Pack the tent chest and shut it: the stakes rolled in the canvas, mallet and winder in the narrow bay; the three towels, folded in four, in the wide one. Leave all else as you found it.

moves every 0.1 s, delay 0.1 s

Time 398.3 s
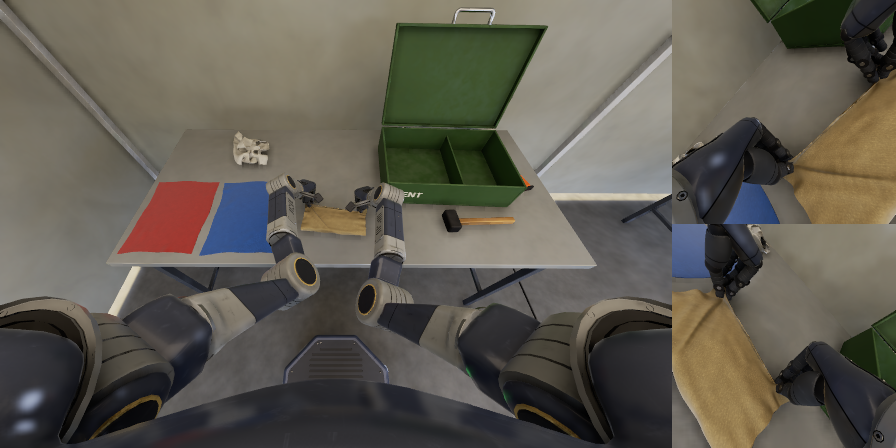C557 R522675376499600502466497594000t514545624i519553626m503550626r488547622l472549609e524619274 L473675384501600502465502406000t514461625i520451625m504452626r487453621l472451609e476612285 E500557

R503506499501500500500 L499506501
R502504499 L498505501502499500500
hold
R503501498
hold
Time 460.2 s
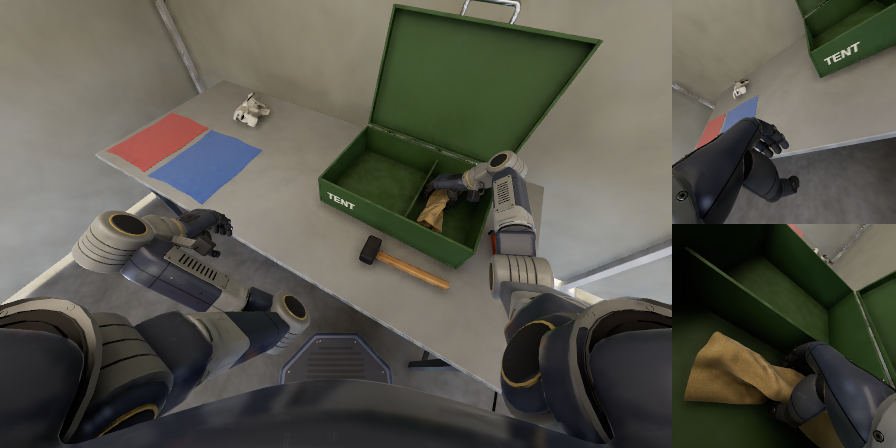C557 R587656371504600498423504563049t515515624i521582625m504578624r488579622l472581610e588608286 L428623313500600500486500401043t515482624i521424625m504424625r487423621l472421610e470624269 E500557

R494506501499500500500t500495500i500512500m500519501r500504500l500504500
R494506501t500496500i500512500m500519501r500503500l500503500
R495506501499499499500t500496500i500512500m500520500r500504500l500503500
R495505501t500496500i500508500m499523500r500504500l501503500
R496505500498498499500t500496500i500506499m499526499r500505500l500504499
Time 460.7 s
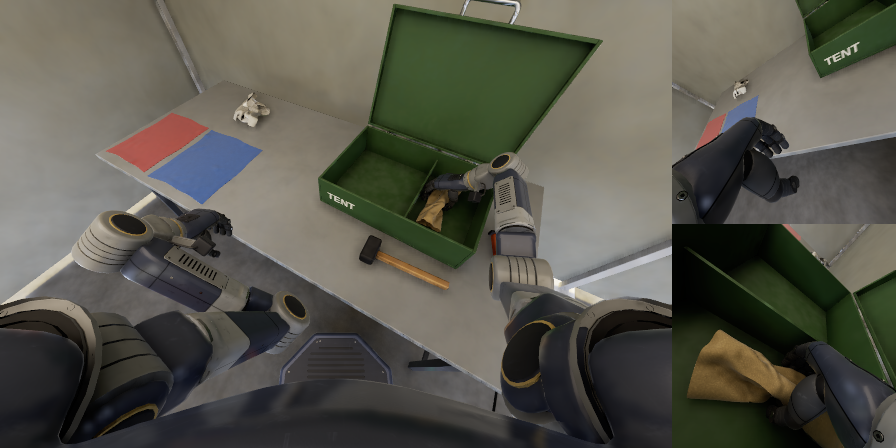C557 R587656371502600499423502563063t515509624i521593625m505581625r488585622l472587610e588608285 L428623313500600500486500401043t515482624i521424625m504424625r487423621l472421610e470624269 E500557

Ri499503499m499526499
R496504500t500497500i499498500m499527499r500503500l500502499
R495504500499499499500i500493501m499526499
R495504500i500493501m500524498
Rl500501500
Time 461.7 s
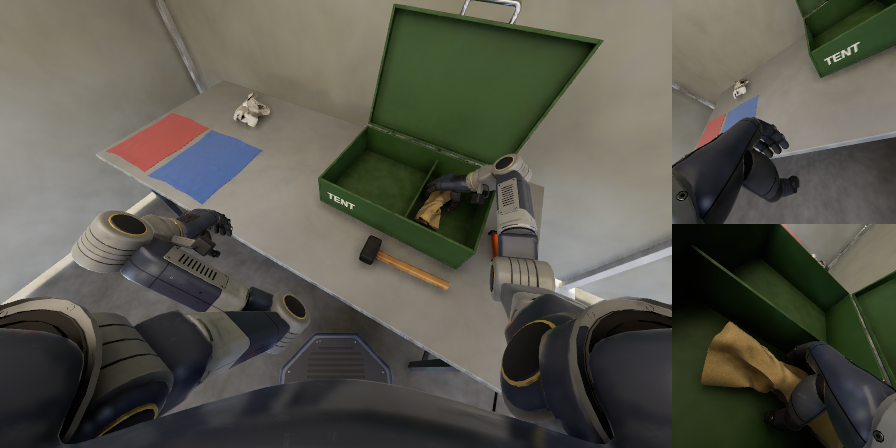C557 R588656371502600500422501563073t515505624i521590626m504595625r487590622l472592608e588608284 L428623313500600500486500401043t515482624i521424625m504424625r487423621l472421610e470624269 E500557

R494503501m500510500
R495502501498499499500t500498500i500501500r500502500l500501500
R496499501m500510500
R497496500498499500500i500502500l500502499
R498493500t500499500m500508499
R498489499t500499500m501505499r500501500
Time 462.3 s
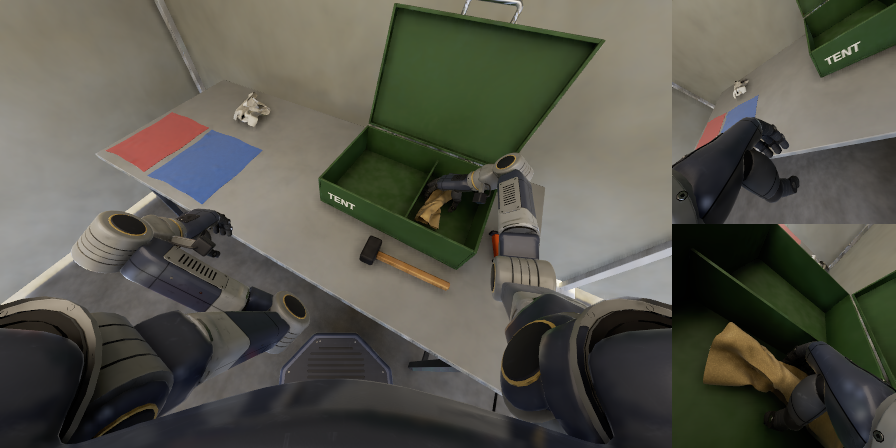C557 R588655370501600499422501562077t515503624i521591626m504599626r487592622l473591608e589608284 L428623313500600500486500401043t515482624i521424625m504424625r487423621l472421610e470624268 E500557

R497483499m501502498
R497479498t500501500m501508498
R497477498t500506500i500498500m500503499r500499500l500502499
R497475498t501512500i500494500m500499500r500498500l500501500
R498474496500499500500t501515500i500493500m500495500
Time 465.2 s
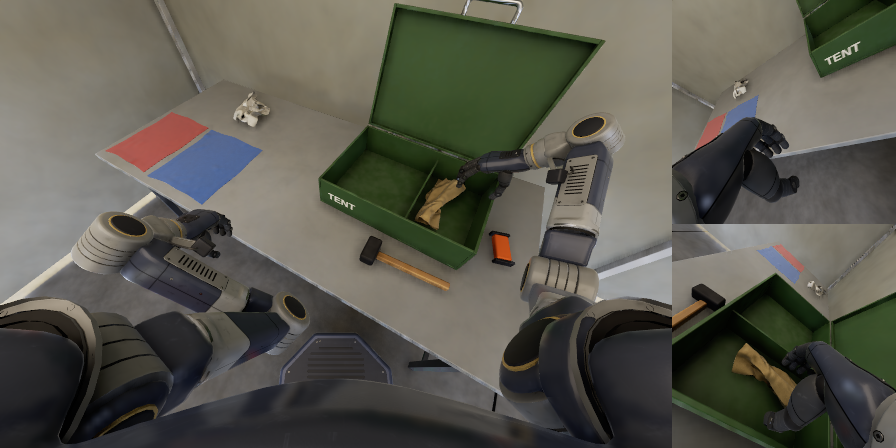C557 R601621352500600500414500551075t515502624i521592626m504592625r487592622l472593608e601602278 L428623313500600500486500401043t515482624i521424625m504424625r487423621l472421610e470624267 E500557

R525499473499492500500
R526501473499492500500t500501500m499500500l500499500e516492486
R527504473500492500500i500499500m500499500e520488481
R529506473500492500500i500501500m500499500e520486480
R527508475500492500500i500499500e518485482
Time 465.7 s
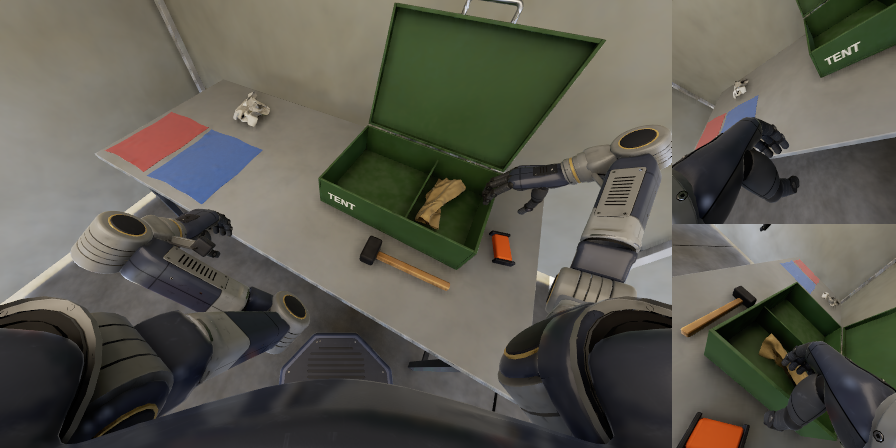C557 R616622338500600500407499538073t515503624i521591626m504591625r487592622l472592608e609597269 L428623313500600500486500401043t515482624i521424625m504424625r487423621l472421610e470624267 E500557

R523510478500493499500e513489486
R516512484500495499500e506495492
R510514489499497500500e502499497
R507517492499498500500
R505519494500498500500
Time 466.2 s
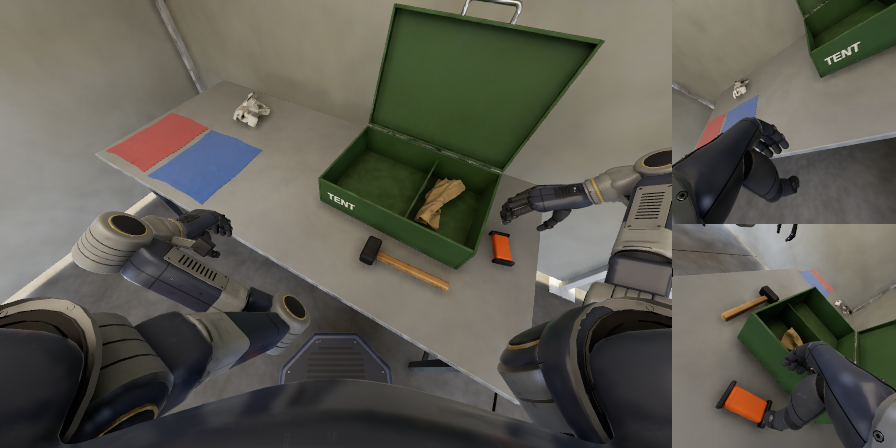C557 R626629330500600500404500528072t515503624i521590625m504591625r487592622l472592608e613595264 L428623313500600500486500401043t515482624i521424625m504424625r487423621l472421610e470624268 E500557

R504521494
R503521495500499499500
R502517496
R501513498
R500507498
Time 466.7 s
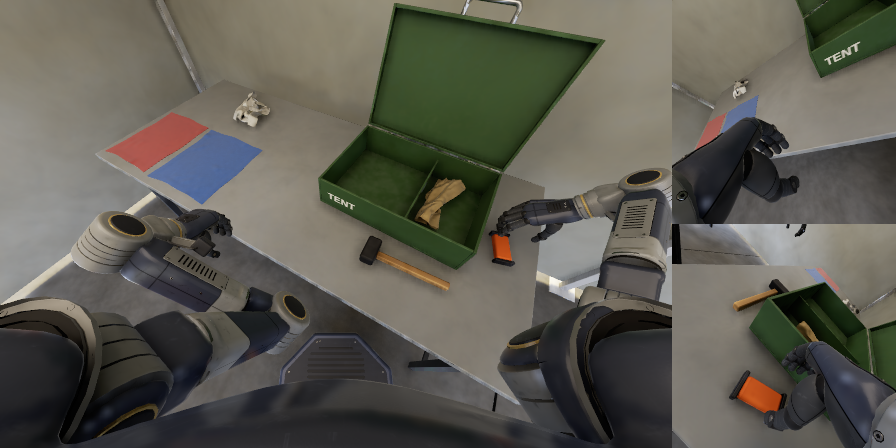C557 R628640327500600500404500526072t515503624i521590625m504591625r487592622l472592608e611597263 L428623313500600500486500401043t515482624i521424625m504424625r487423621l472421610e470624268 E500557

hold
R499499499
hold
R499500499t500501500r500499500
R499505499500499499500m500499500l501498501
R499511497499499497500m500500499r500498500l500499501
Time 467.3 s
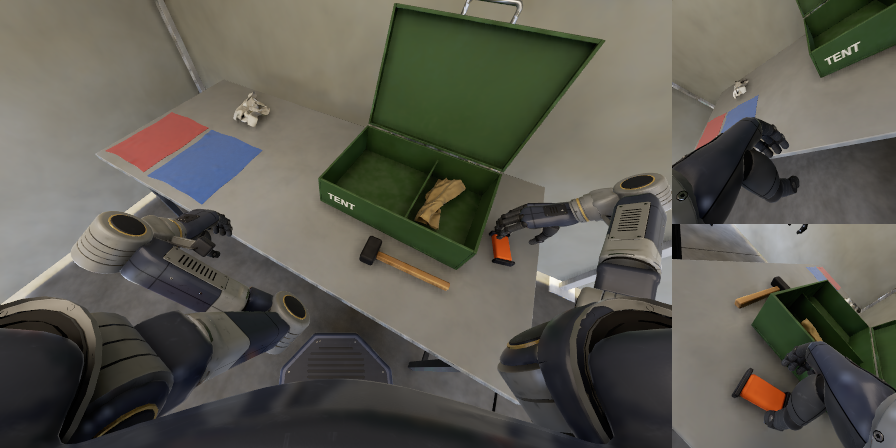C557 R628642327501600500403501526071t515504624i521590625m504590625r487591622l472592608e611598263 L428623313500600500486500401043t515482624i521424625m504424625r487423621l472421610e470624268 E500557

R498516496499500495500t500505500i500498500m500499500
R499518496499500495500t500501500m500498500r500498500l500499500
R499516497499499496500t500506500i500497500
R499514497499499497500t500499500m500498500r500498500l500499500
R498513498500500498500i500499500
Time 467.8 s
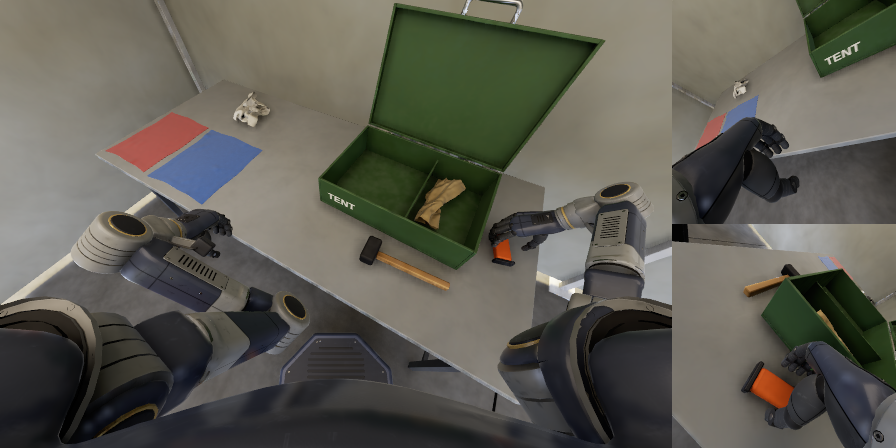C557 R629652326508600497403509525064t515508624i521587625m504588625r487589622l473590609e609602262 L428623313500600500486500401043t515482624i521424625m504424625r487423621l472421610e470624268 E500557

R499512498t500499500l500499501
R499510498500500499500i500499500m500499500
R499509499i501500500r500499500
R499507499t500505500i500497500m500498500
R499505499t500501500i500499500m500499500
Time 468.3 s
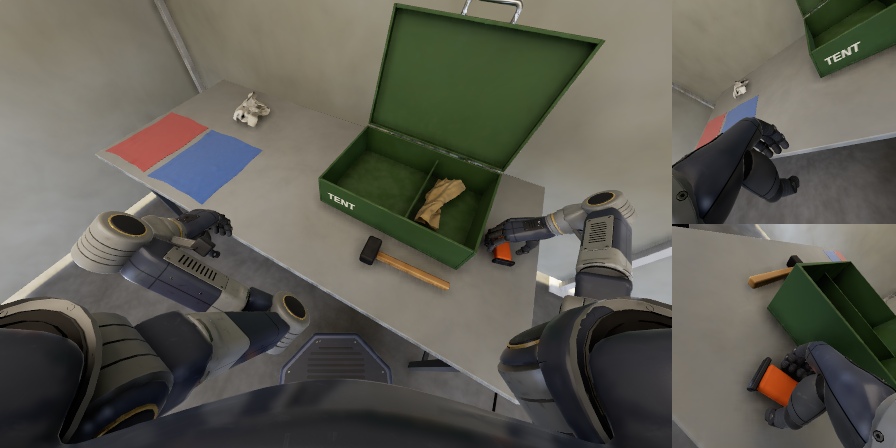C557 R629657325510600497404510525065t515507624i521587625m504587625r487587622l473589609e608603262 L428623313500600500486500401043t515482624i521424625m504424625r487423621l472421610e470624268 E500557

R499502499
Rt500498500i500501500
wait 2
Rt500505500i500495500m500495500r500495500l500497500
R499500499500500499500
Rm500495500r500495500l500497500
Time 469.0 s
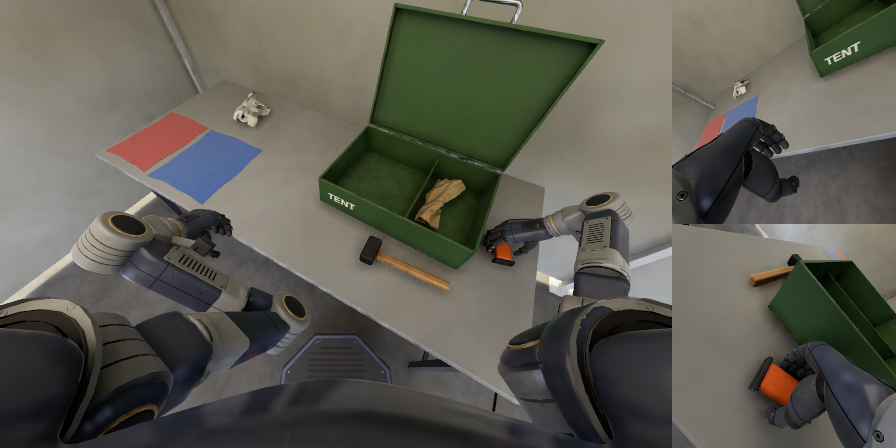C557 R628658325510599497404510525056t515511624i521583625m504583625r488583622l473586610e608603262 L428623313500600500486500401043t515482624i521424625m504424625r487423621l472421610e470624268 E500557

Rt500504500i500495500m500495500r500495500l500496500
Rt500504500i500495500m500495500r500495500l500496500
Rt500504500i500495500m500495500r500495500l500496500
Rt500504500i500495500m500495500r500495500l500497500
Rt500504500i500495500m500495500r500495500l500496500
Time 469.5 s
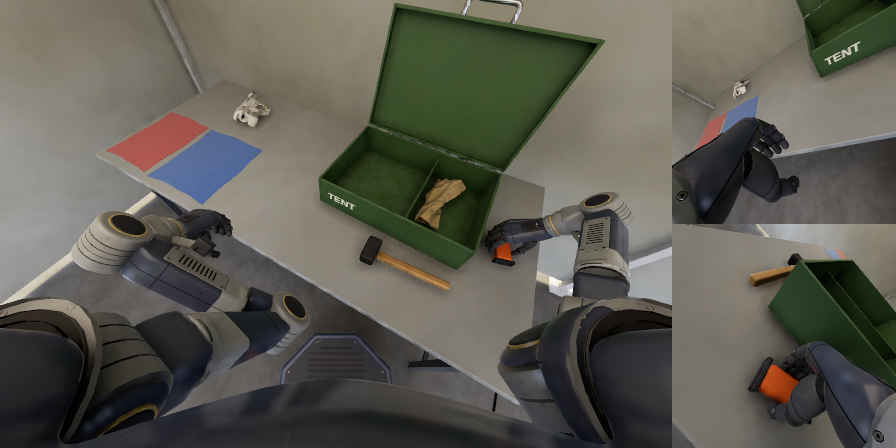C557 R628658325510599497404510525045t515517624i521577625m504576625r488576622l473581609e608603262 L428623313500600500486500401043t515482624i521424625m504424625r487423621l472421610e470624268 E500557

Rt500504500i500495500m500495500r500494500
Rt500499500i500495500m500501500r500494500l500497500
Rt500501500i500499500m500499500l500495500
Rt500508498i500497499m500498499r500498499l500493500
Rt500517497i500495499m500496499r500498499
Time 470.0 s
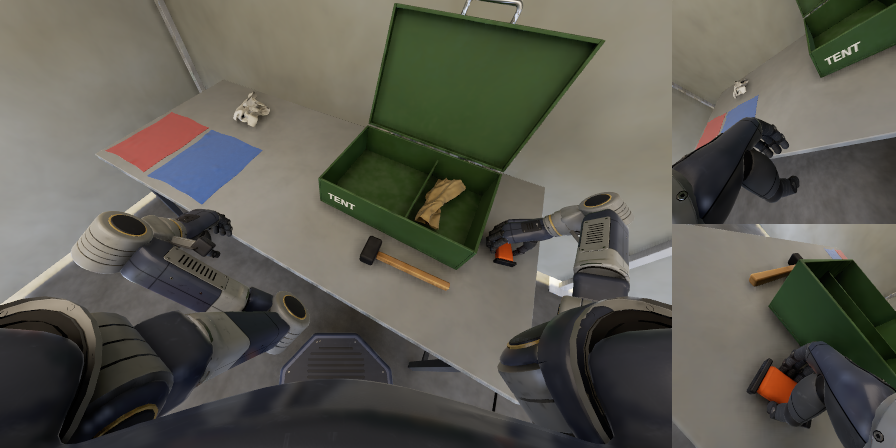C557 R628658325510599497404510525042t516516625i521573625m504573625r487571622l473574610e608603262 L428623313500600500486500401043t515482624i521424625m504424625r487423621l472421610e470624268 E500557

Rt500520496i500492498m500495499
Rt500518497
Rt500518497i500491499m500495499l500499500
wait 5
R499493499500501500500
R499487499500502500500e504497497
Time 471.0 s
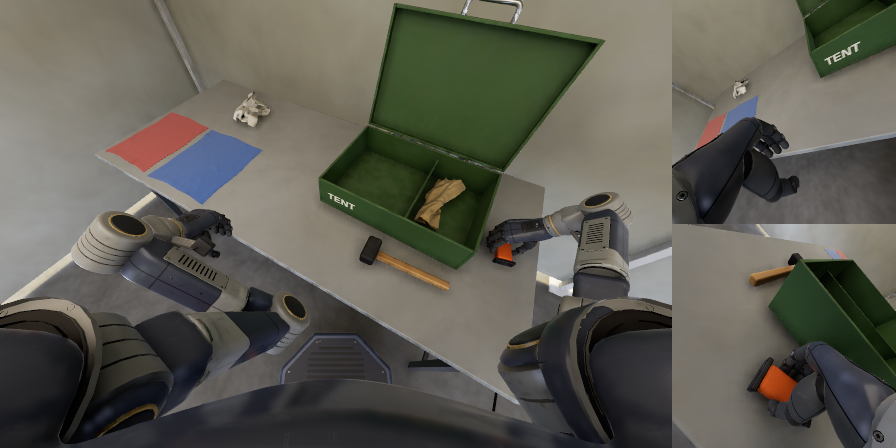C557 R628658325510599497404510525039t516519624i521573626m504573625r487572622l472570610e608603262 L428623313500600500486500401043t515482624i521424625m504424625r487423621l472421610e470624268 E500557

R499481500500503500500e505495496
R498477500500504500500
R497474500500504500500
R497472501501505500500t499517497i500490498
R496467502501506500500
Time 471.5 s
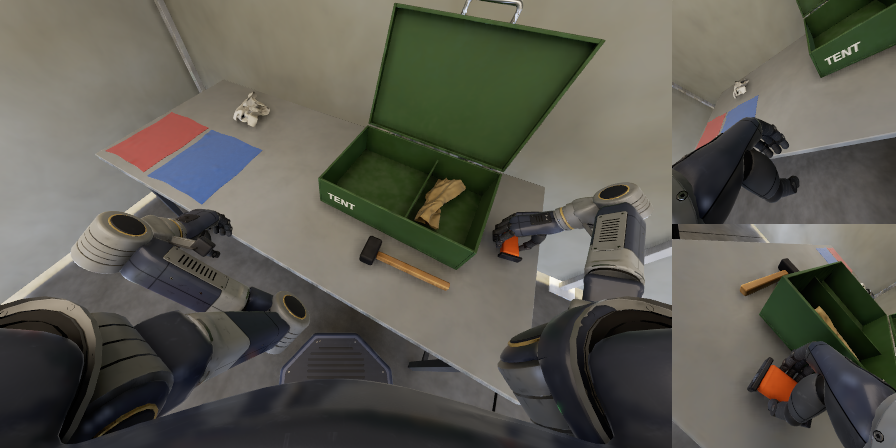C557 R628647326510599496406510531039t516519624i521573626m504573625r487572622l473570610e610602259 L428623313500600500486500401043t515482624i521424625m504424625r487423621l472421610e470624268 E500557

R495463503500506501500
R493462505500506501500
R490465507500507501500
R486472510500506501500
R481480512500505500500
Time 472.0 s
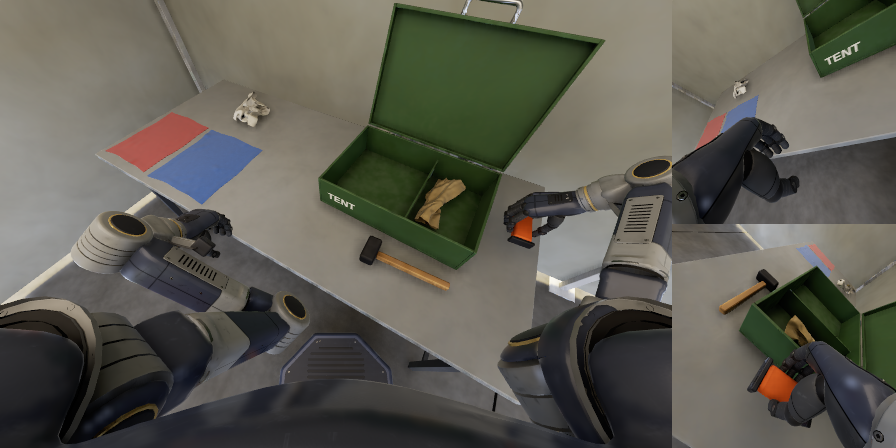C557 R625630328508600496410509542039t516518624i521573626m504573625r487572622l473570610e611599260 L428623313500600500486500401043t515482624i521424625m504424625r487423621l472421610e470624268 E500557

R475486516500504499500e498499508
R470489520500504499500
R468492521500504499500
R468496520500503499500
R468502519500502499500
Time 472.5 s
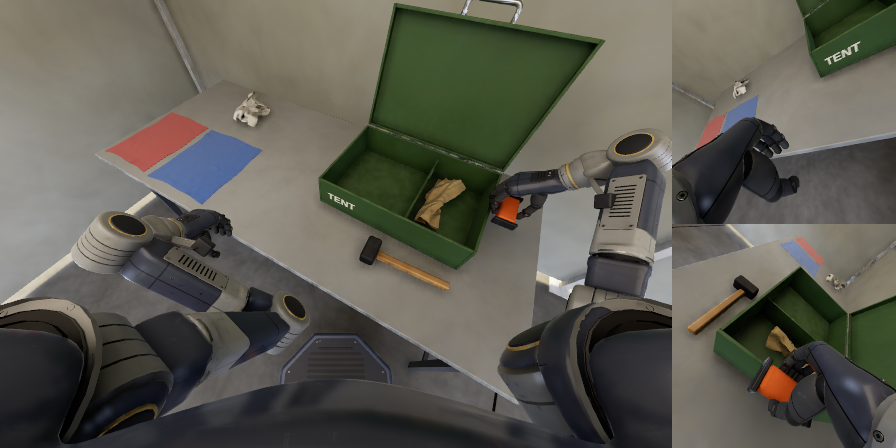C557 R612622338509599495413510549039t516518624i521573626m504573625r487572622l473570610e609599266 L428623313500600500486500401043t515482624i521424625m504424625r487423621l472421610e470624268 E500557

R468507519500502499500
R471511517499502499500
R475514514499502498500
R483518509
R490520505500500499500
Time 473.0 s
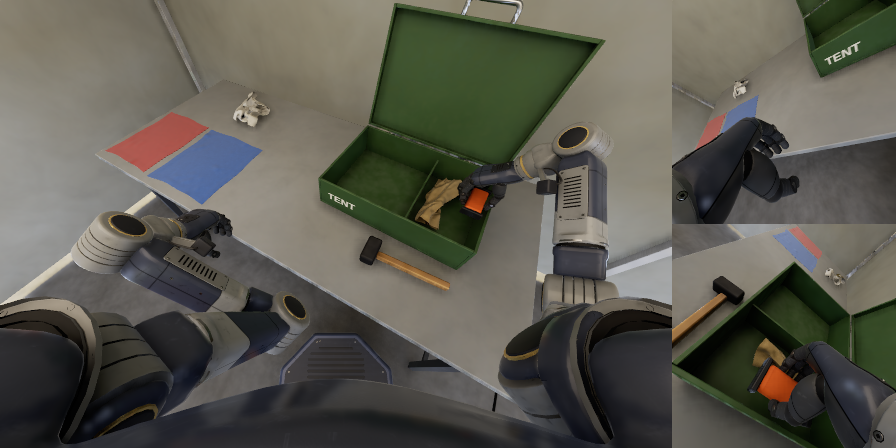C557 R596627348511599492416514552039t516518624i521573626m504573625r487572622l473570610e604602272 L428623313500600500486500401043t515482624i521424625m504424625r487423621l472421610e471624267 E500557

R495524502e496506498
R496527501500500499500
R497528501t498518497i499491498r501497499
R498526501
R498521500
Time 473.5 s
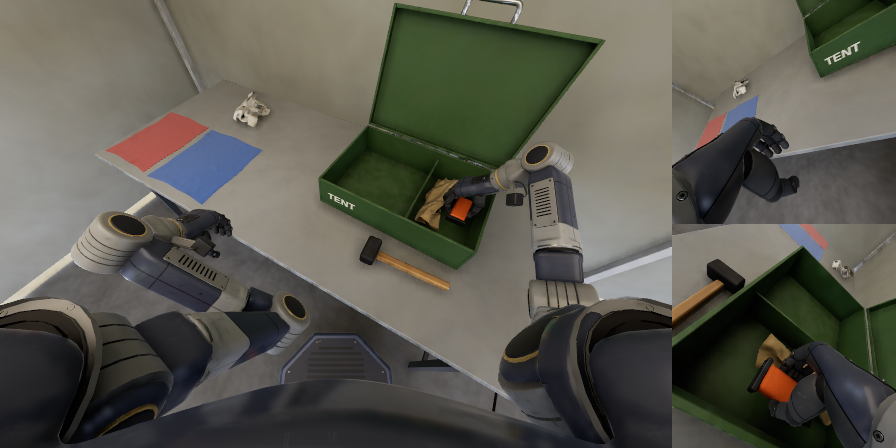C557 R593643350513599492416515552039t515518625i521573626m504573625r488572622l473570610e600608271 L428623313500600500486500401043t515482624i521424625m504424625r487423621l472421610e470624267 E500557

R499516499
R499514498
R500513498
R500511499t502520496i500489498m500493499r500498499l500498500
R499509500501500501500
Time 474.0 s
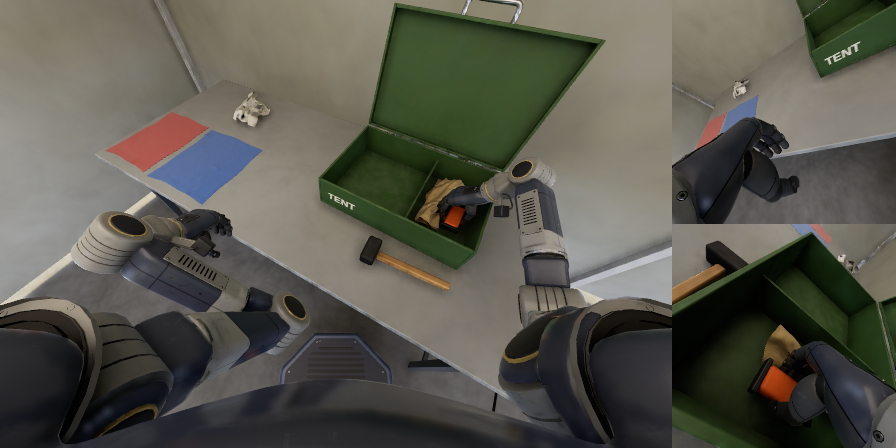C557 R593652350513599492416515552039t515518625i520573625m504573625r488572622l472570610e598610269 L428623313500600500486500401043t515482624i521424625m504424625r487423621l472421610e471624268 E500557

R499506499
R499503499
R499501499
hold
hold
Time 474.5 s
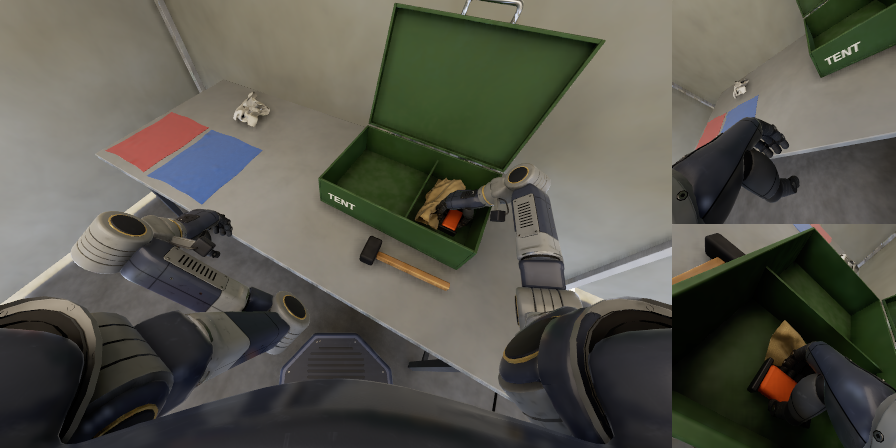C557 R593655350512599492416514552039t516518625i521573626m504572626r488572621l472568610e597611269 L428623313500600500486500401043t515482624i521424625m504424625r487423621l472421610e470624267 E500557

Rr500499500l500499500
Rt500514498i500493499m500497499r500501500l500502500
Rt500503499i500501500m500503499r500506500l500509500
Rt499496500i500507500m500507500r500508500l500514500
Rt499495500i500507500m500507500r500507500
Rt499494500i501506500m501506500
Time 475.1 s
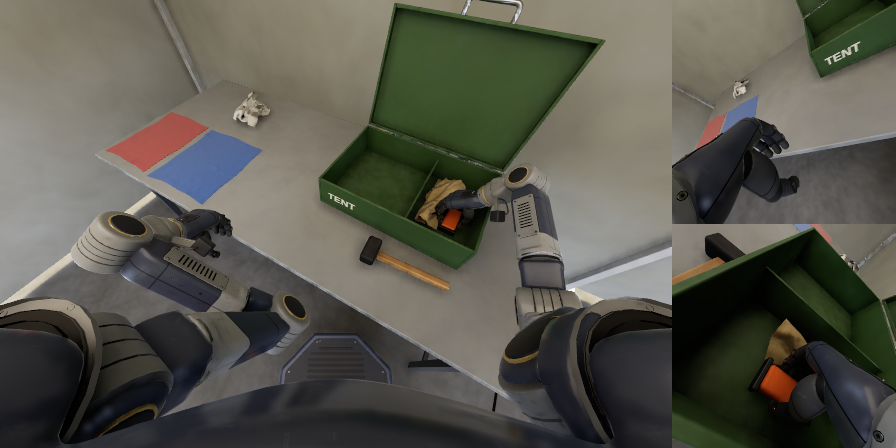C557 R593655350512599493416514552047t515516625i521578626m504578626r488579621l472581610e597611269 L428623313500600500486500401043t515482624i521424625m504424625r487423621l472421610e471624267 E500557

Rt500497500i500502500m500502500
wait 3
Rt500501500
hold
R500498499t500500499r500501500l500501500
R499495499t500499500
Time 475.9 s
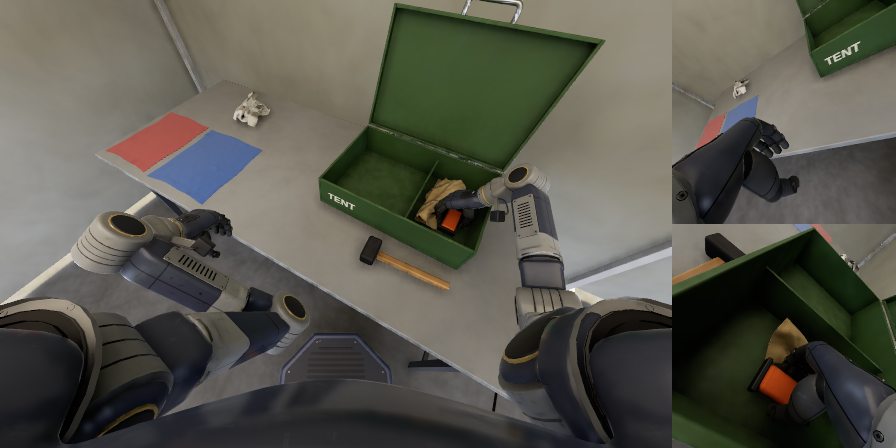C557 R593655350512599492416514552052t515513625i521580626m504580626r488580621l472582610e597611269 L428623313500600500486500401043t515482624i521424625m504424625r487423621l472421610e471624267 E500557

R498490500500500499500i500501500m500501500
R498486500499500499500r500501500
R498483500
R498480500
R496475499501501500500e507493502
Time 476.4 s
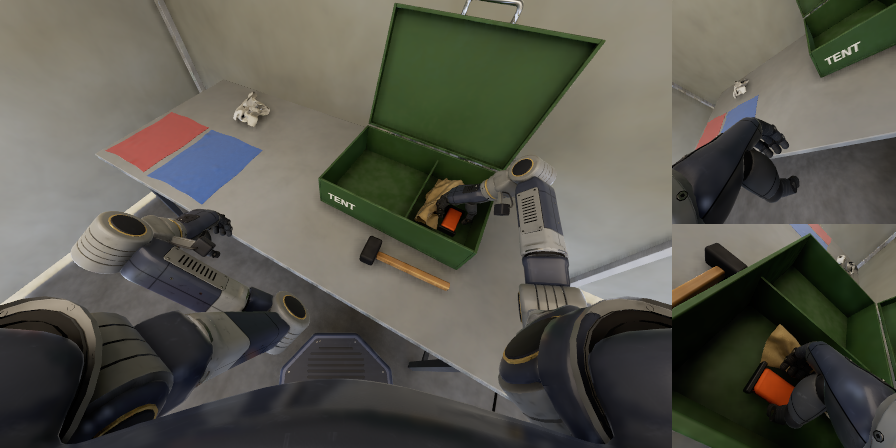C557 R592647350513599492416515552054t515512624i521581626m504581626r488582621l472583610e598609271 L428623313500600500486500401043t515482624i521424625m504424625r487423621l472421610e471624267 E500557

R495468497501502501500
R494464495501503502500
R493464495502504503500
R491469494502506503500
R488476492501507503500
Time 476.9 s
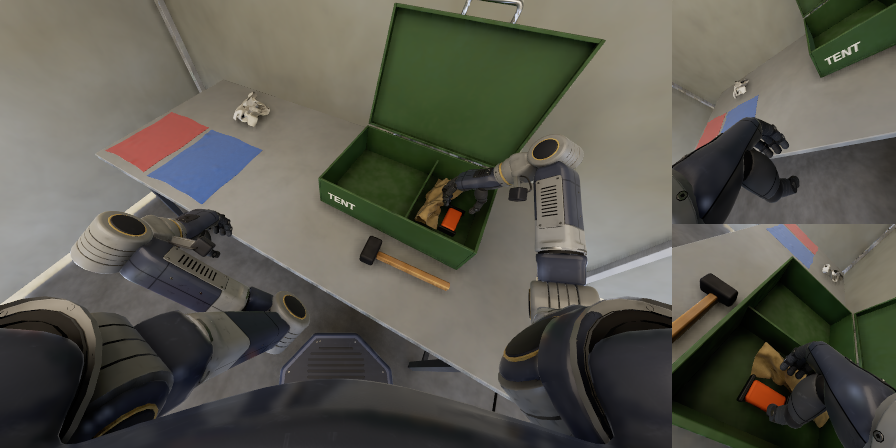C557 R589629349509599494419510558054t515512624i521581626m504581626r488582621l472583610e601607270 L428623313500600500486500401043t515482624i521424625m504424625r487423621l472421610e471624268 E500557

R485481490501509502500
R481483487502511502500
R477484484502514502500
R475485483502515503500
R474488482502516502500
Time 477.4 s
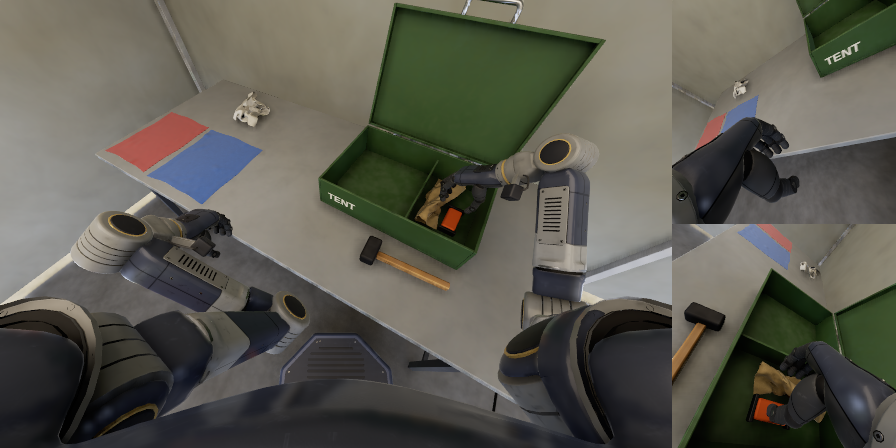C557 R578620342503600496434505575054t515512624i521581626m504581626r488582621l472583610e597613265 L428623313500600500486500401043t515482624i521424625m504424625r487423621l472421610e471624268 E500557

R474491482502517502500e488514487
R475494483502516501500
R476497484501515501500
R477500485501515501500
R477501485501515501500
